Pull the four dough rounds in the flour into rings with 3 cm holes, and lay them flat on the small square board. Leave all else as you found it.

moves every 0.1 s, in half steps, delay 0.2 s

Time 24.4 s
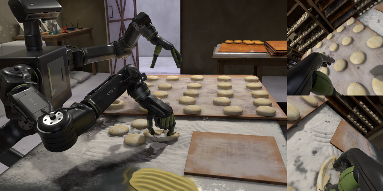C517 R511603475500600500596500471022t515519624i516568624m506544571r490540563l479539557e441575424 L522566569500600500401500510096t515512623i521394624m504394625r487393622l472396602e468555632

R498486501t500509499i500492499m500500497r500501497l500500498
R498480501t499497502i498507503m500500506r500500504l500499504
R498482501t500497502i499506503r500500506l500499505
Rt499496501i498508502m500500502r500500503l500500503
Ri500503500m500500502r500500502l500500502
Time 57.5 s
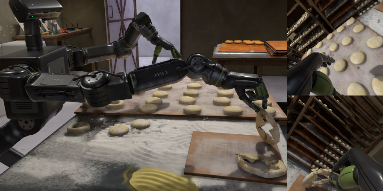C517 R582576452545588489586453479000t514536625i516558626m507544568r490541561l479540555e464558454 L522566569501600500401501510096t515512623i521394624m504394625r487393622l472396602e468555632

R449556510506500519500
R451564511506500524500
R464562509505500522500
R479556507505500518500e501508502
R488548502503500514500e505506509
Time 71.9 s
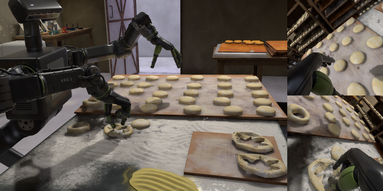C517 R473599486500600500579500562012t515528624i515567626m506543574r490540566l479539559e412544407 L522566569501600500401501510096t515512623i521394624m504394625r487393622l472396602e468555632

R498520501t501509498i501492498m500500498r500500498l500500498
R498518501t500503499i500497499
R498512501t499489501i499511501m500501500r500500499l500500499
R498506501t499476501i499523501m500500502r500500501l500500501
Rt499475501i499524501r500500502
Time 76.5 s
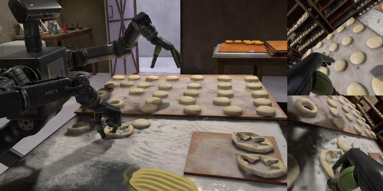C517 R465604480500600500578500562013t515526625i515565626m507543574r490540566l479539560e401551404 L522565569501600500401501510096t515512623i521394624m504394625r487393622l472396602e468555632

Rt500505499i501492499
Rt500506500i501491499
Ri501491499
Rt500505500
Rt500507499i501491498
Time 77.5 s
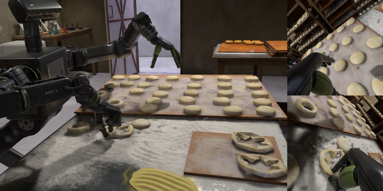C517 R465604480500600500578500562000t514534625i517552626m507543573r490540565l479539559e401551404 L522565569501600500401501510096t515512623i521394624m504394625r487393622l472396602e468555632

Rm500500497
Rr499501498l500501498
Rm500501498r499501498
R500486500
R499456503
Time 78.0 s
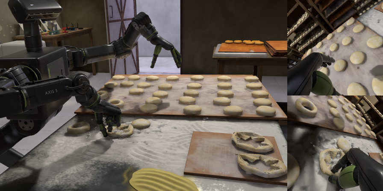C517 R465604480500600500578500562000t514534626i517552626m507544569r490541561l479540555e401551404 L522565569501600500401501510096t515512623i521394624m504394625r487393622l472396602e468555632

R505426502501504497500
R516408496504514495500
R533406489505522493500e506470506
R549416477506526490500e509470509
R564430467506528490500e510476506
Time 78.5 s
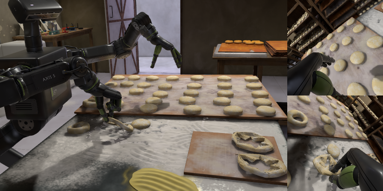C517 R469585478504600502584496554000t513535625i517552626m507544568r490541561l479540555e401546404 L522565569501600500401501510096t515512623i521394624m504394625r487393622l472396602e468555632

R574446456506530490500
R579460449503530489500
R580472446503530489500
R581480443505530488500
R581484443502530487500e520488507
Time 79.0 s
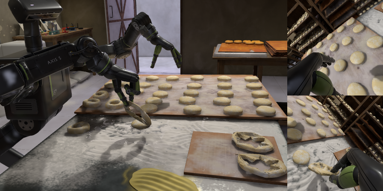C517 R493571464515599504596484525000t513535625i517552626m507544568r490541561l479540555e405542406 L522566569501600500401501510096t515512623i521394624m504394625r487393622l472396602e468555632

R581488443499530487500e526486510
R582492443499530487500e531492510
R583498444501530486500e535492513
R583500444499530487500e538492515
R582502445498530488500e543490520
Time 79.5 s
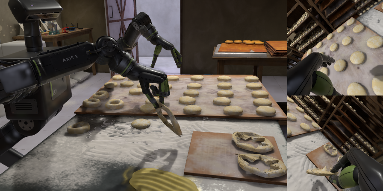C517 R514569449526597500597474500000t513536625i517551626m507544568r490541561l479540555e413539409 L522565569501600500401501510096t515512623i521394624m504394625r487393622l472396602e468555632

R583504447498530488500
R579506449497528486500
R572508453498526488500
R559508462497522490500
R546506472496516493500
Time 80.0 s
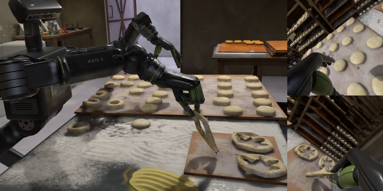C517 R537571434534593491590464475000t513536625i517551626m507544568r490541561l479540555e427538415 L522566569501600500401501510096t515512623i521394624m504394625r487393622l472396602e468555632

R534504479496512493500
R524502486497510495500e519500514
R512510493499506498500e515500510
R499522498502502503500e506504503
R482536508502500508500e498508497
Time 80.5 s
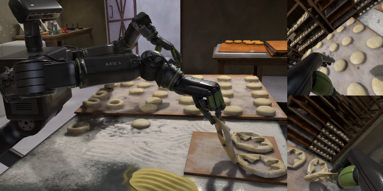C517 R546574428536592485585461466000t513536625i517551626m507544568r490541561l479540555e434538419 L522565569501600500401501510096t515512623i521394624m504394625r487393622l472396602e468555633

R463544516504500511500e490508490
R453552519506500515500
R449560519507500517500
R457564517507500517500
R472560511506500515500
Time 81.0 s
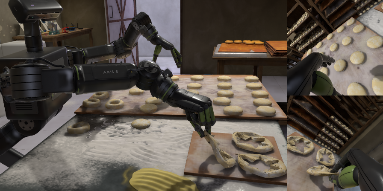C517 R537587432526596489589472464000t513536625i517551626m507544568r490541561l479540555e431541416 L522565569501600500401501510096t515512623i521394624m504394625r487393622l472396602e468555633

R486554508504500511500
R493542504503500510500e509508504
R495526503t502506498i500495498e507500505
R497508502501500502500t502500499i499504500m500499503r500500502l500500502
Rt501494499i497517502m500499505r500501503l500500503
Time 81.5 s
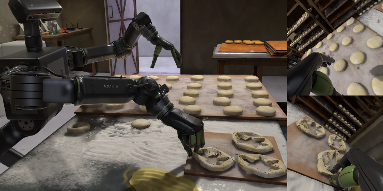C517 R532601434516598493591483463000t514535625i517551625m507544568r490541561l479540555e431544416 L522566569500600500401501510096t515512623i521394624m504394625r487393622l472396602e468555632

Rt501492499i498519501m500500506r500501503
Rt501492499i498521500r500500502
Rt501493499i499511498r500500502l500500501
Rt501494500i500502498r500499501
Ri500497499r500499501
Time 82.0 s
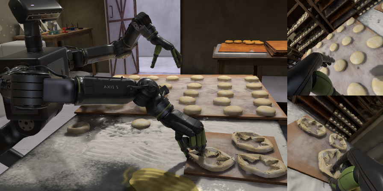C517 R532601434516599494591483463017t515526624i515571626m507544574r490541565l478540558e431544416 L522565569501600500401501510096t515512623i521394624m504394625r487393622l472396602e468555632

Rt500500501r500499501l501499501
Rt499502500
hold
hold
R498484501t500501500
R498470501
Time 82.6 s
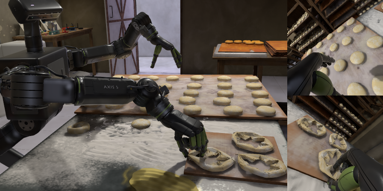C517 R532601434516599494591483463016t515526624i515568625m507544574r490540566l479539559e431544416 L522565569501600500401501510096t515512623i521394624m504394625r487393622l472396602e468555632

R499456503
R495452507t500505500i500495500
R481460531502506503500t500504500
R464474559501514506500i501496499m500500498r500500499l500500499
R456476577503518505500t500503500i500497500m499500500r500500501l500500501e511470516
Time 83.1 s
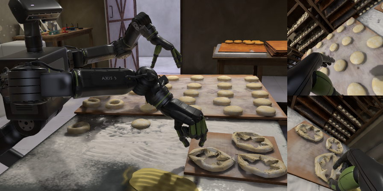C517 R530591436515599494591484461010t515529624i515565625m507544574r490540566l479539559e430541416 L522565569501600500401501510096t515512623i521394624m504394625r487393622l472396602e468555632

R450478583503518505500t500503500i500497500l500500501
R449480586503518505500t500503500i500498501m500500501r500500501l500500501
R449484586503518505500t500503500i500496500
R448492584504518507500t500503500i500496500
R448496584504520507500t500503500e535472542
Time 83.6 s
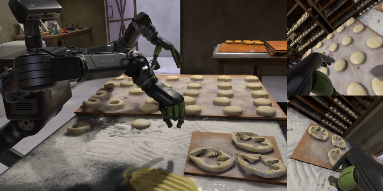C517 R517586458510599494583489446004t515533624i516561625m506544574r490540567l478539560e435534422 L522566569500600500401501510096t515512623i521394624m504394625r487393622l472396602e468555632

R449502586504520507500t500503499i500497499m500500499r500500499l501500499e538474548
R449506586504518507500t500502500i500499500m500499500e538476552
R448514584504518507500t500502499i500497499m500500499
R449514581506518506500t500502500m500500497r500500497l500500498
R452518577505518504500t500498500i500501500m499500500r500500501l500500501
